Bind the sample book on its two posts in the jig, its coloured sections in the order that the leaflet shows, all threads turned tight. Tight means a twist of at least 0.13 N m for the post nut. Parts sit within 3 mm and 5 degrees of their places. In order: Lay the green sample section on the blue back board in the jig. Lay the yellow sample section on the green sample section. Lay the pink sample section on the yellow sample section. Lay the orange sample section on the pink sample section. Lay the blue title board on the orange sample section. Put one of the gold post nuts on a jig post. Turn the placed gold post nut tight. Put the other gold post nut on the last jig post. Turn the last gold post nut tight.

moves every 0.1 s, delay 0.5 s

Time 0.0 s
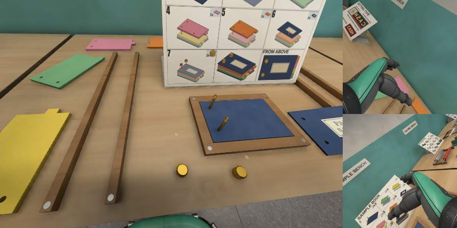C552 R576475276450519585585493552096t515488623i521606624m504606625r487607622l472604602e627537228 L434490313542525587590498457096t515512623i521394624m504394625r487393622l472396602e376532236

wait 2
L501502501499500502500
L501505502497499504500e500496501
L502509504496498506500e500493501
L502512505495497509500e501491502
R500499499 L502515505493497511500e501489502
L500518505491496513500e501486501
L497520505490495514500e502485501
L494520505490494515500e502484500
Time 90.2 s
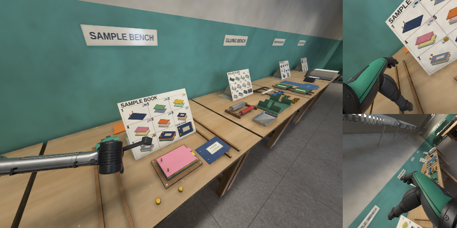C532 R576472273449492586585480549096t515488623i521606624m504606625r487607622l472604602e626547245 L443601329482596521552528419096t515521618i521386619m504386621r487385617l472388597e388546269

L463494499516498503500
L471496500513499502500
L478497500510499502500
L485498500507499501500
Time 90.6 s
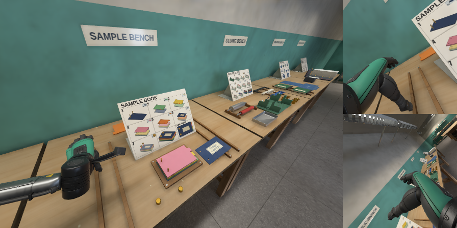C532 R576472273449492586585480549096t515488623i521606624m504606625r487607622l472604602e626547245 L423597329475586545552551432096t515521618i521386619m504386621r487385617l472388597e377547250

L491499500504499501500
L495499500
L498500500501500500500
L500500500
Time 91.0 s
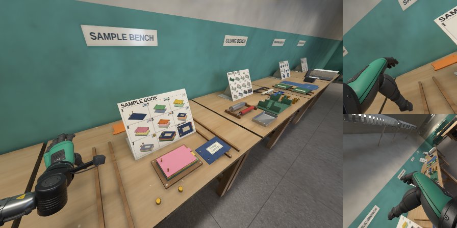C532 R576472273449492586585480549096t515488623i521606624m504606625r487607622l472604602e626547246 L408595329471573562551566445096t515521618i521386619m504386621r487385617l472388597e372548236

hold
hold
hold
hold
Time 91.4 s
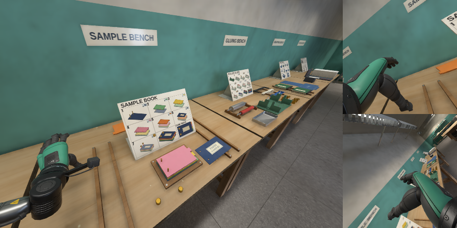C532 R576472273449492586585480549096t515488623i521606624m504606625r487607622l472604602e626547245 L405594330470570565551569449096t515521618i521386619m504386621r487385617l472388597e372548233

L501499501
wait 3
B503499495
B511498482
B521495466
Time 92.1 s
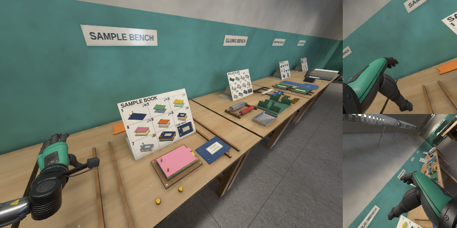C532 R576472273449492586585480549096t515488623i521606624m504606625r487607622l472604602e626547245 L405594330470570565551570449096t515521618i521386619m504386621r487385617l472388597e372548233

B528493454
B530492450
B527493455
B519495469
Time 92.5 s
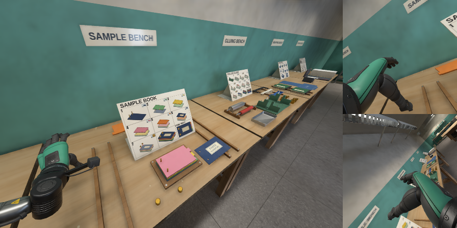C532 R576472273449492586585480549096t515488623i521606624m504606625r487607622l472604602e626547246 L405594330470569566551570450096t515521618i521386619m504386621r487385617l472388597e372548232

hold
hold
hold
hold
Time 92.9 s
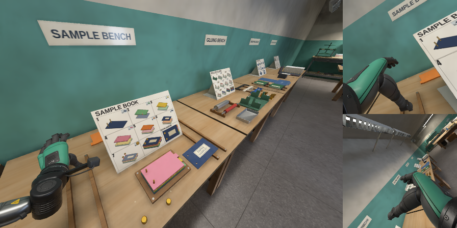C532 R576472273449492586585481549096t515488623i521606624m504606625r487607622l472604602e625547245 L405595329470570565551569449096t515521618i521386619m504386621r487385617l472388597e371548228

hold
hold
hold
hold
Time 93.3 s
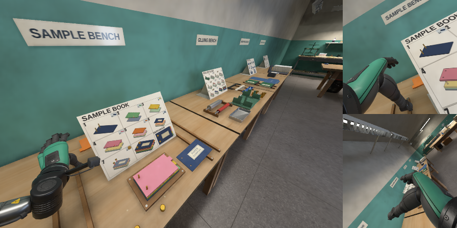C532 R576472273449492586585480549096t515488623i521606624m504606625r487607622l472604602e626547246 L405594330470569565551570449096t515521618i521386619m504386621r487385617l472388597e372548233

hold
hold
L493501504499500498500i500499500m500501500r500501500l500501501
L485502507498500496500t500499500
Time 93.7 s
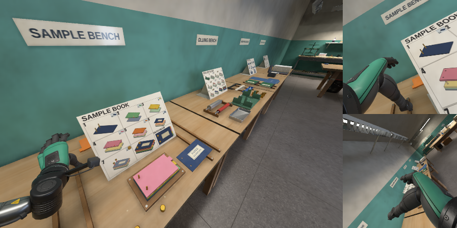C532 R576472273449492586585480549096t515488623i521606624m504606625r487607622l472604602e626547245 L405594330470570565551569449096t515521618i521386619m504386621r487385617l472388597e372548232

L475503511497500494500t500492503i500503501m500503501
L467503514495499492500t500499500i500501500m500501500
L458504518494499490500t500493503i500504502m500502501
L453505522493499489500t500503499i500499500m500499500
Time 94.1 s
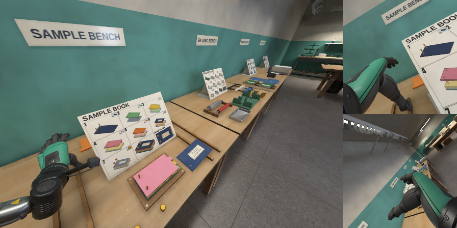C532 R576472273449492586585480549096t515488623i521606624m504606625r487607622l472604602e626547245 L405594330470570565551569449096t515521618i521386619m504386621r487385617l472388597e372548233

L450506523493499488500t500499501m500501500
L450506523493499488500t500504499m500498500
L450507525492500487500
L454508528492500487500
